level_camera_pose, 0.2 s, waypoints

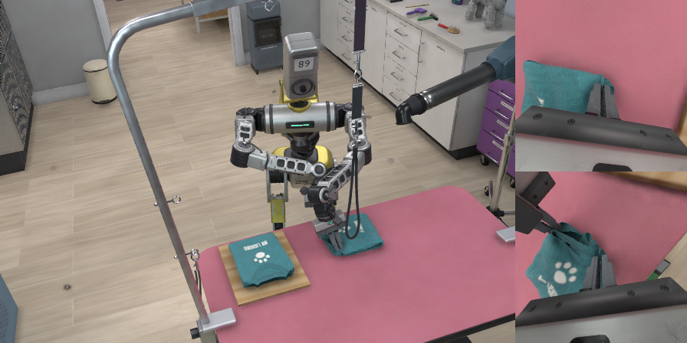R 143 1270 1448, 2 76 -65, -85 35 39, 6. L 185 1255 1319, 29 92 -25, -94 24 -22, 4. Base. Camera 2189, -4 57 82, 100 8 0
R536817612502576435415535539006 L546814580529592475406524478004 B500500500

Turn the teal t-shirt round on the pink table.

R537814612499577436414532539007 L546812580529592475406524478000
